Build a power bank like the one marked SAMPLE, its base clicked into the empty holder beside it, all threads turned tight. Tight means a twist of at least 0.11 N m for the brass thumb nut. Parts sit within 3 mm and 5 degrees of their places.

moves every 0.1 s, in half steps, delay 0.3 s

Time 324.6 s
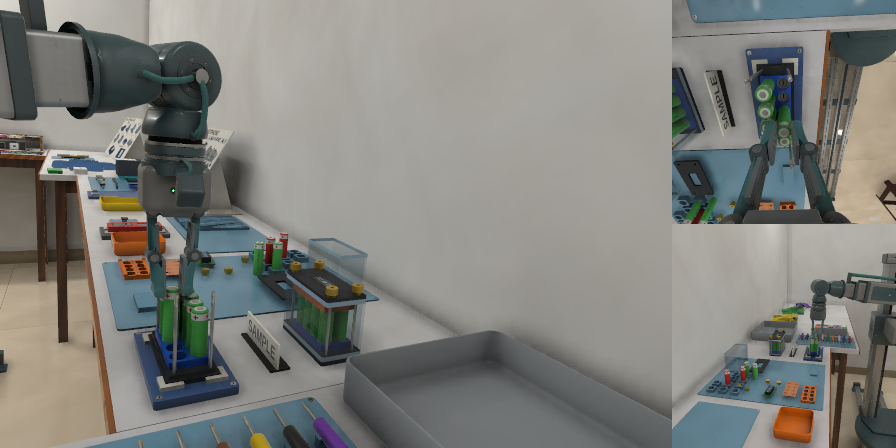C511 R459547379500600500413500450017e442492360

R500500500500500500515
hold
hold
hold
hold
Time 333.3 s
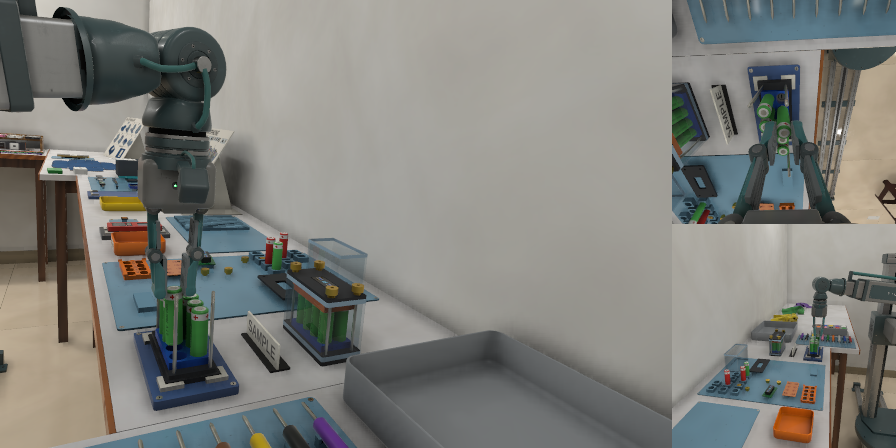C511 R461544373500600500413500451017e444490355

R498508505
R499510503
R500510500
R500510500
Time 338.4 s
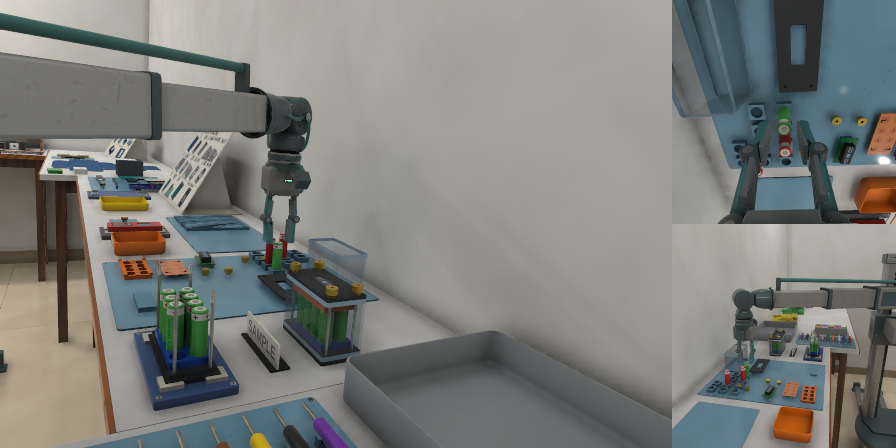C511 R478551471500600500413500451032e467496449

hold
hold
R500500500500500500480
hold
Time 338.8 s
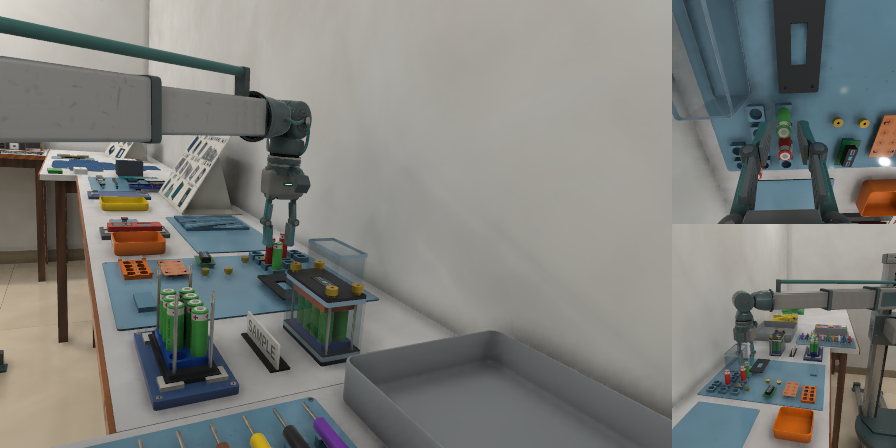C511 R478553471500600500413500451032e466497449

hold
hold
hold
hold
R500494500500500500493
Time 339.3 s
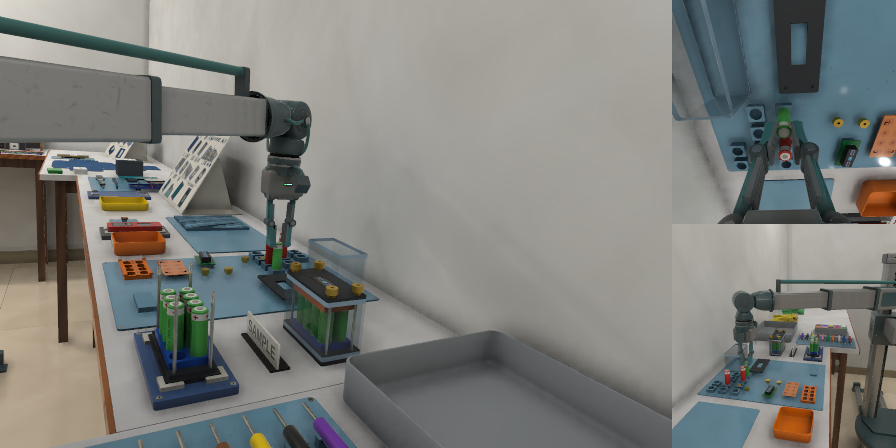C511 R478553471500600500413500451017e466497449

R500468500500500500504
R499440494
R495428462
R489436425
R484454392
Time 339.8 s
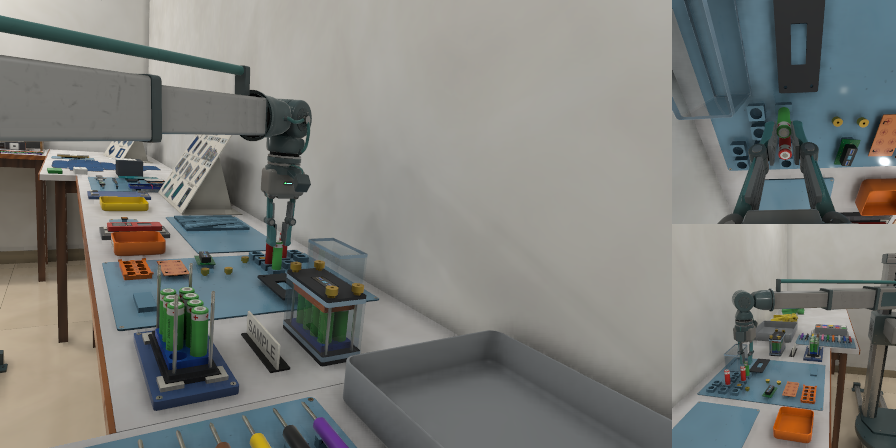C511 R478551471500600500413500451017e466495449

R480466376
R479476372
R480478369
R481478368
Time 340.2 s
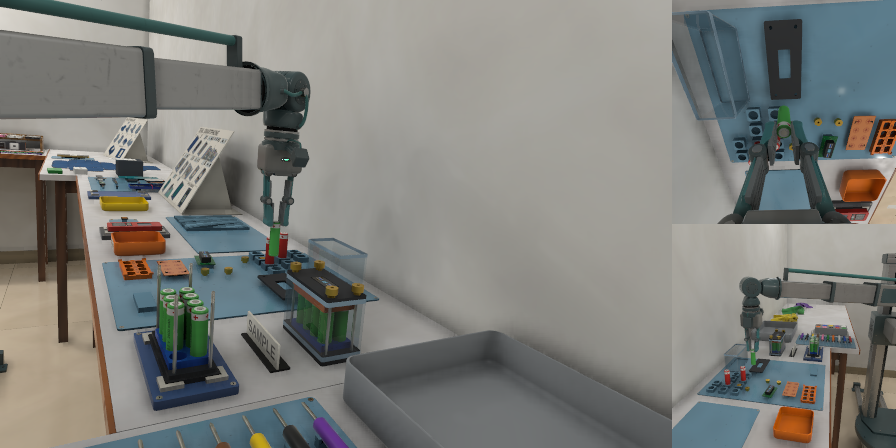C511 R477540461500600500413500451017e465486439

R481478368
R480480371
R480478371
R480478369
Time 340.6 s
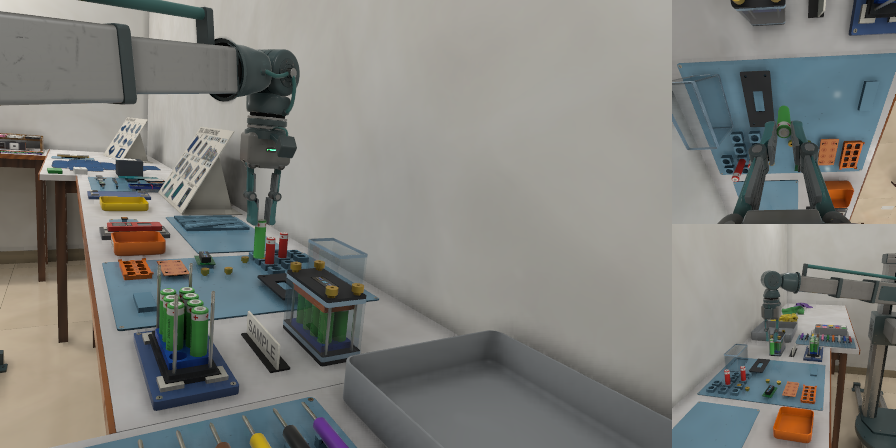C511 R473536437500600501413500451017e460482416

R480478369
R480480369
R480480369
R480480369
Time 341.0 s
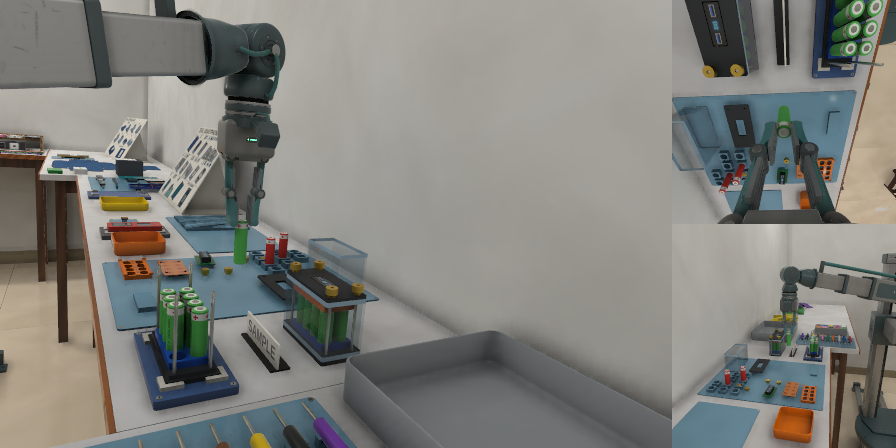C511 R470532414500600500413500451017e456479394

R482478370
R481486373
R481502382
R488544417
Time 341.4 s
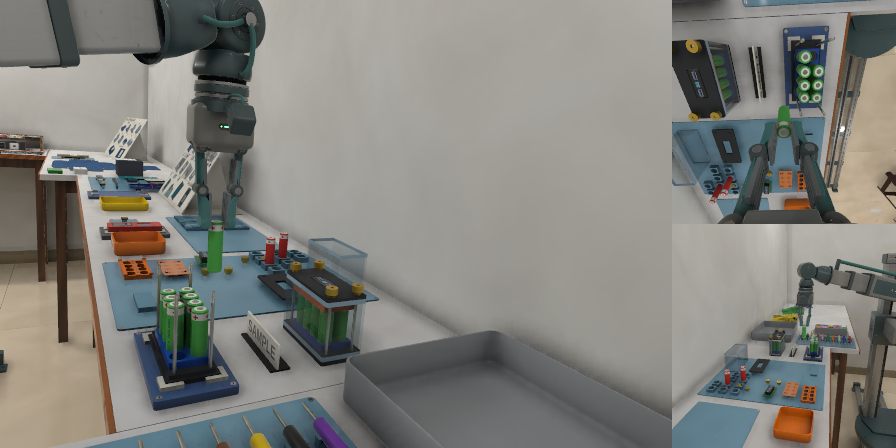C511 R466528391500600501413500451017e451477372

R495584458
R499598489
R500584500
R500550500
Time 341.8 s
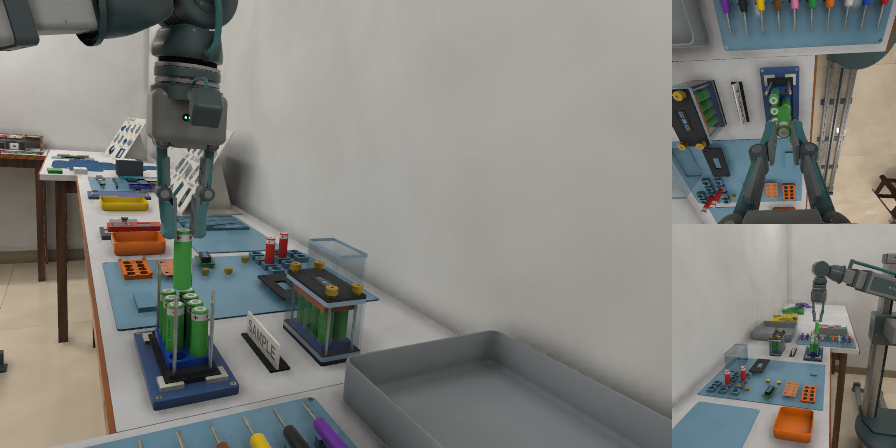C511 R463529370500600501413500451017e446478353

hold
hold
hold
R498502501
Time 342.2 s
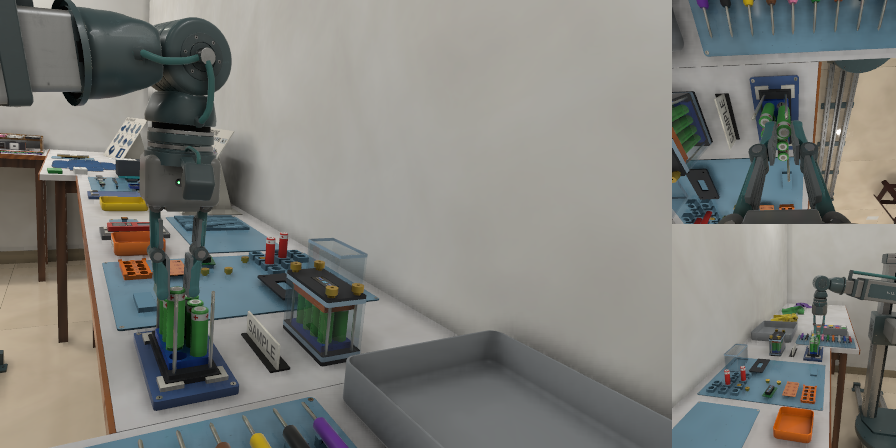C511 R463544369500600500413500451017e446490352

R499504503
R502506504
R506506504
R505508502
R504510500
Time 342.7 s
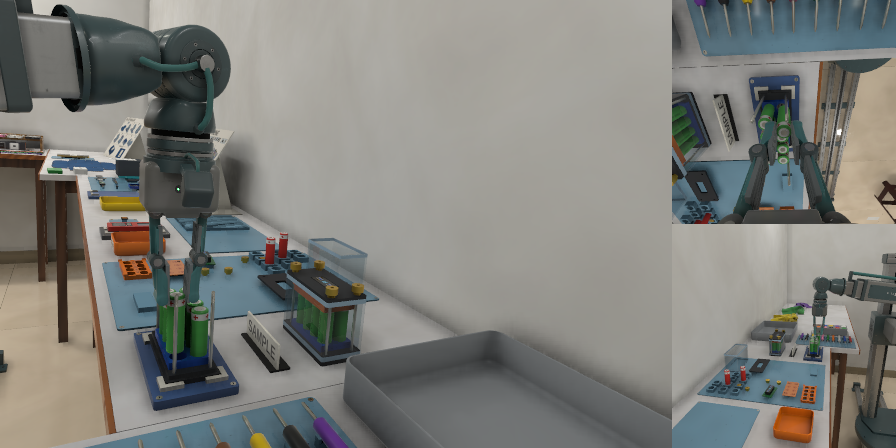C511 R463545369500600500413500451017e446491352

R502510499
R500510500
hold
hold
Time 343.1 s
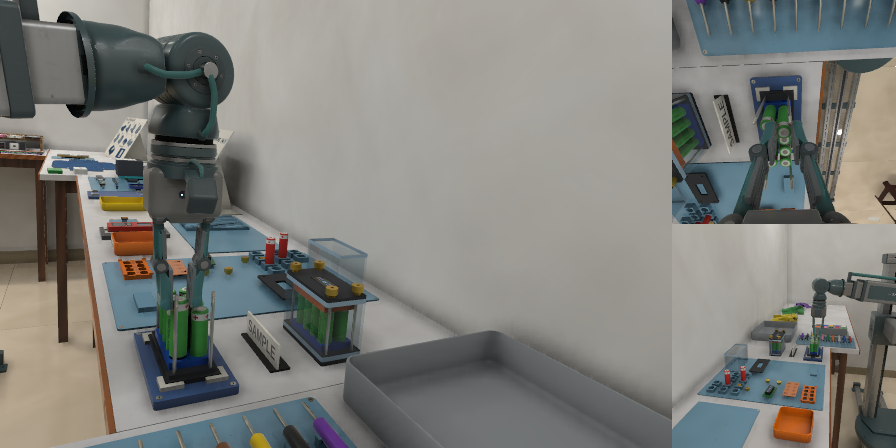C511 R464546370500600500413500451017e446492352

hold
R500500500500500500540
hold
hold
hold
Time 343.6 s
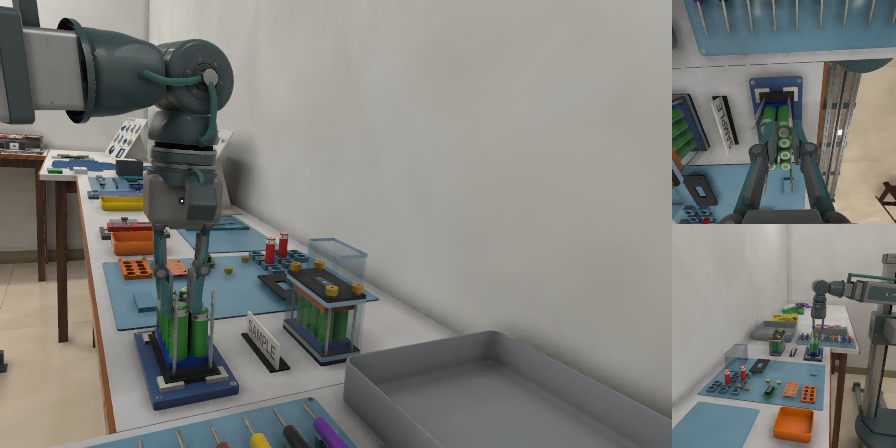C511 R464547370500600500413500451017e446493352

hold
hold
hold
hold
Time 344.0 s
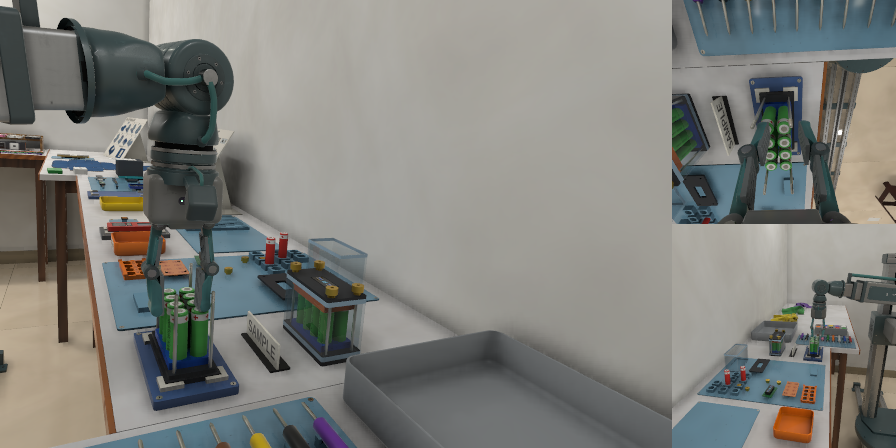C511 R464547370500600500413500451041e446493352

R500496500
R497472504
R493448513
R478438540
R462446568
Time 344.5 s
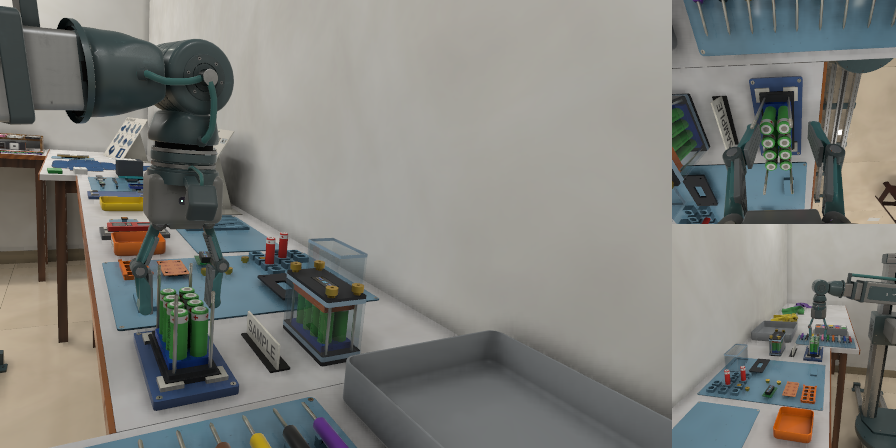C511 R464547370500600500413500451057e446493352

R448472593
R442496603
R439514606
R439522606
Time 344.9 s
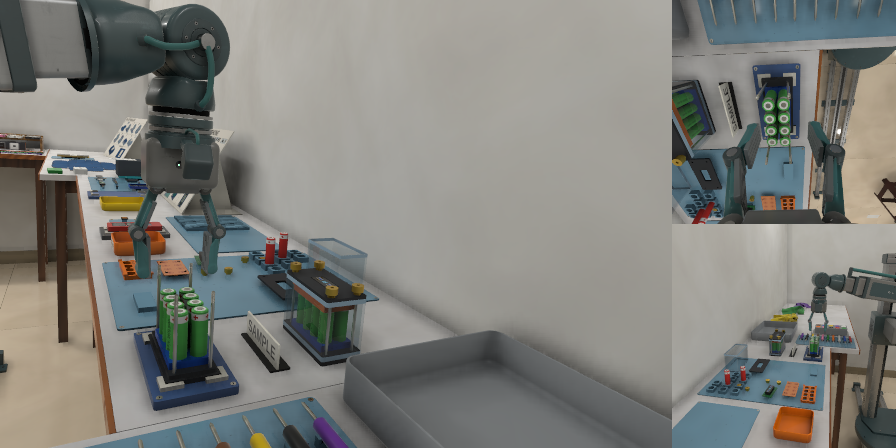C511 R461538375500600500413500451057e444485357

R441526605
R441526605
R441526605
R439526606
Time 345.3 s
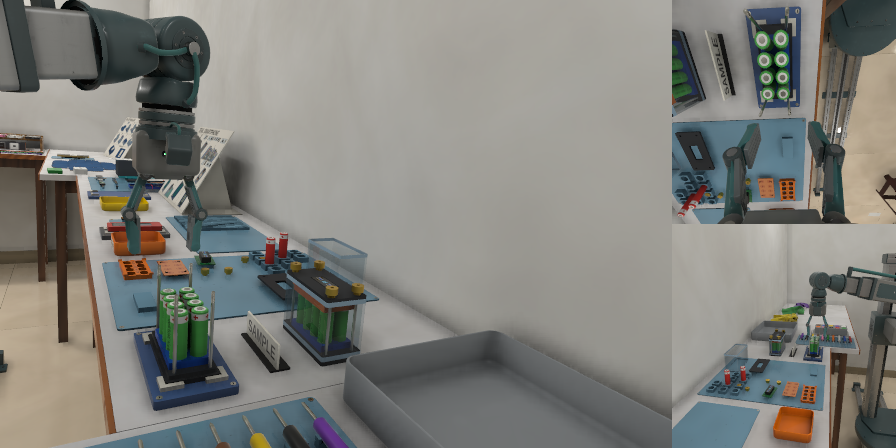C511 R450539394500600500413500451057e436486374

R439526606
R439526606
R441524605500502500500
R441526605
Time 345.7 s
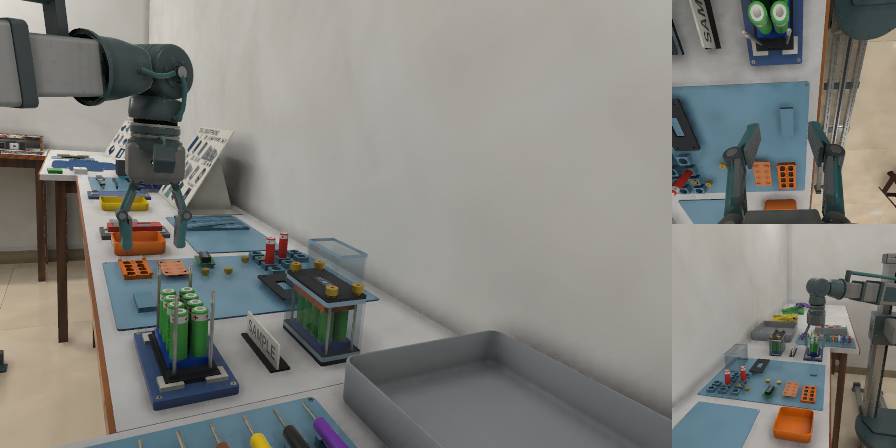C511 R440543413500600500413500451057e429489391

R441526605
R440530604
R443538600
R447546591
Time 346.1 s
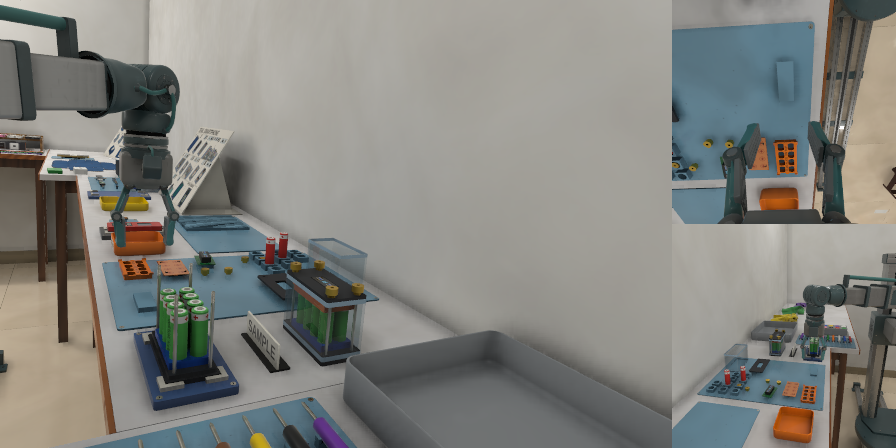C511 R429548432500600499413500451057e420493408

R461550569
R475550544
R488536521
hold
